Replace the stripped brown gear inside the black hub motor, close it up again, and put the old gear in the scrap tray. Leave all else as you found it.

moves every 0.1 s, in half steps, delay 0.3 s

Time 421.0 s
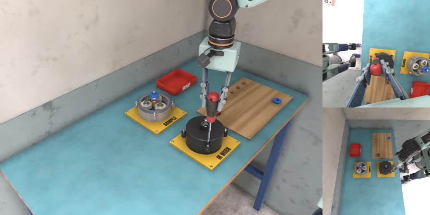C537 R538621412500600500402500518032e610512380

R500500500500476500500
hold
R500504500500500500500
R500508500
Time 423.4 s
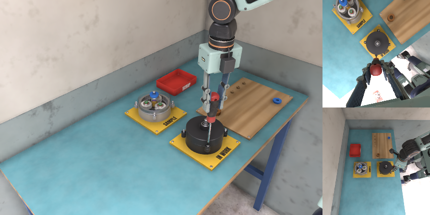C537 R538623412500600501598500518032e606512373

hold
R498504500498546500500
R498504502498590500500
R500504502498608502500
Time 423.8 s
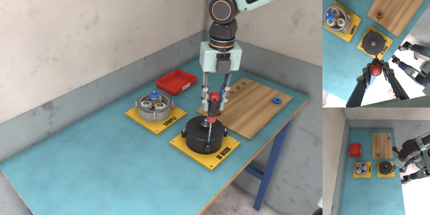C537 R538623412500600501600500507032e606512373

R500504500500610502500e494500482
R500506498500608502500
R498506496500602500500
R500504498500564500500
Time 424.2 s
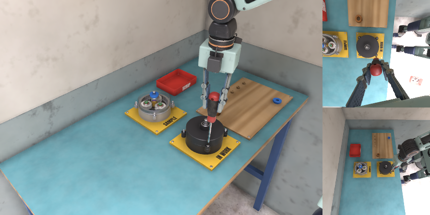C537 R538623413500600499579500438032e605513371

hold
hold
hold
R500504500500538500500
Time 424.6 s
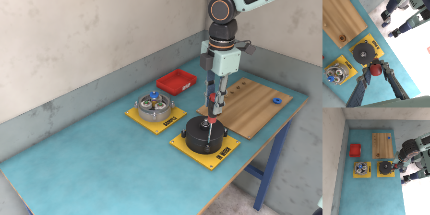C537 R538623412500600500541500409032e604513369

R500504498500574500500
R500504498500588500500
R500504498500584500500
R500504500500556500500
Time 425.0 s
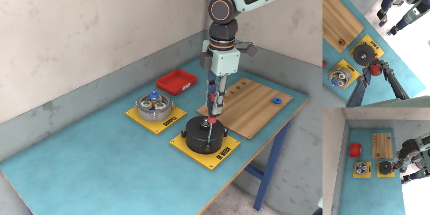C537 R538623412500600500516500401032e603513369

hold
R500504500
hold
hold
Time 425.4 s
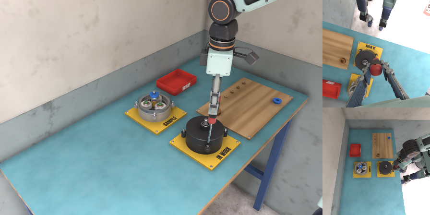C537 R538623412500600500478500403032e603513367

R500496500
R500490502500494500500
R500488502500456500500
R500492502500412500500
R500498502500388500500
R500500502500388500500
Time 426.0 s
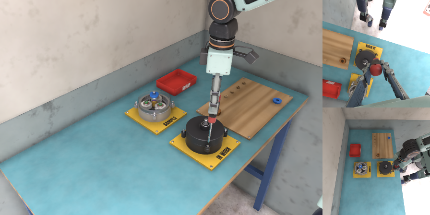C537 R538622412500600500490500401032e604513368

R500500500500384502500
R500500500500386502500
R500500502500386500500
R498498502502384500500
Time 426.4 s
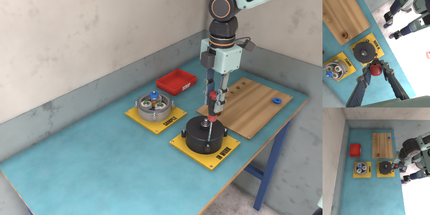C537 R538621412500600500568500426032e606512370

R498498500502384500500
R498500498500384500500
R498500498500386500500
R498500500500388500500
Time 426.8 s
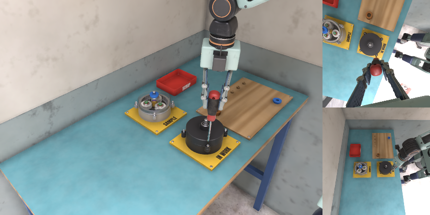C537 R538621412500600500600500503032e607512373

R500500500502386500500
R500500500502386500500
R498498498500386500500
R498498498500388500500
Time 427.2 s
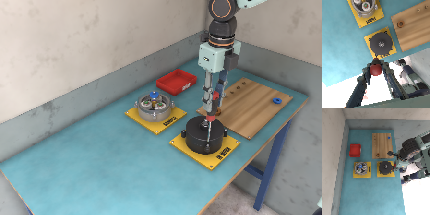C537 R538621412500600500564500577032e607512375

R500500498500386500500
R500500498502384500500
R500500498502384500500
R502500498500384500500
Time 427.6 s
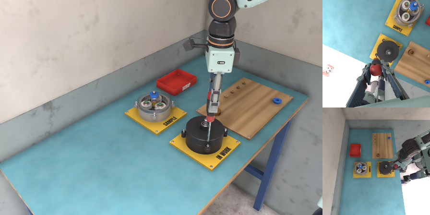C537 R537621412500600499484501599032e608512377

R502500498500386500500
R502500500500392500500
R500500500502434500500e500500496
hold
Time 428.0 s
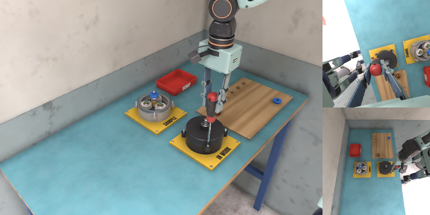C537 R538621411500600500414500551032e609512379

R500502498500496500500
R502504500
R500508500
R500510500500508500500
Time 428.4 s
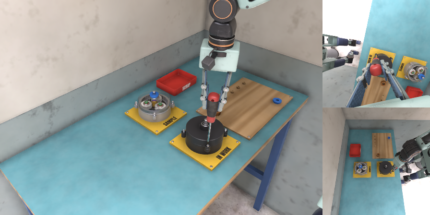C537 R538622411500600500403500524032e609512378

R500508500500546500500
R500506500500588500500
R498506502498610500500
R500506502498608500500
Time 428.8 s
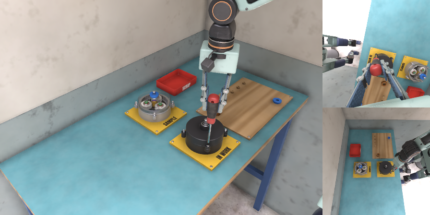C537 R538623411500600500407500536032e609512378

R500506500498572500500
R500506500500530500500
hold
hold
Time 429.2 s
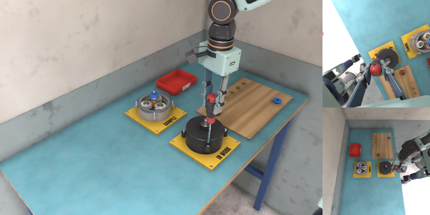C537 R537623412500600500449500586031e608512377

R502502500
R502498500500502500500
R504482504500490500500
R510466510500472500500
R528462526500444500500
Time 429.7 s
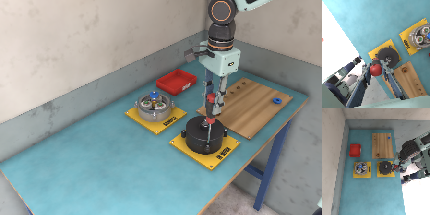C537 R537623412500600500450500587031e608512377

R546470544500422498500
R561484561500410498500
R567498567500406500500
R556510553500414500500
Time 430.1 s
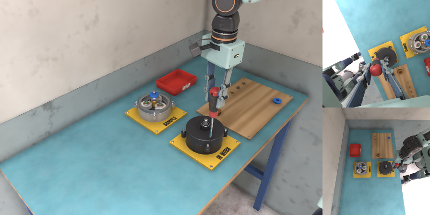C537 R542617415500600500427500568031e613510377

R538518538502428498500
R518518520502450498500
R504514506502474500500
R500508500500488500500
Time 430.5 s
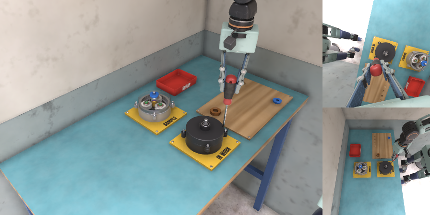C537 R554617428500600499400500510031e617510379

R500502498500496500500
hold
hold
R500500500
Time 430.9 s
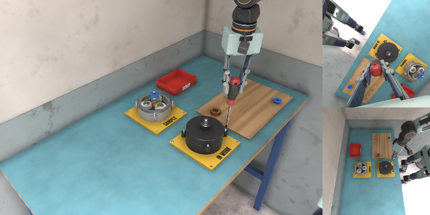C537 R556619430500600500400500491031e617510380

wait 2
R500500500
R500502500
R500504502
R500508502
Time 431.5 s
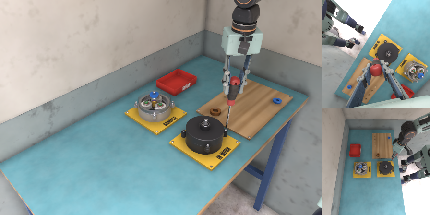C537 R556619430500600500400500491031e617510380

R500512502
R500512500
R500510500
R500506500500508500500
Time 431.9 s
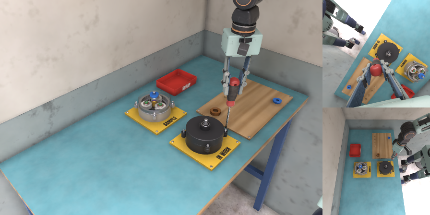C537 R556621430500600500400500491031e616510380

R500508500500546500500
R498506500500590500500
R498506500500610500500
R498506502500616500500
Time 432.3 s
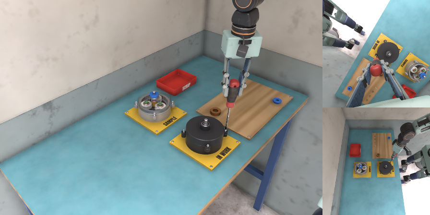C537 R556622430500600500400500506031e616510381

R498506502498616500500
R500506504498616500500
R500506502500616500500
R500508502500616500500
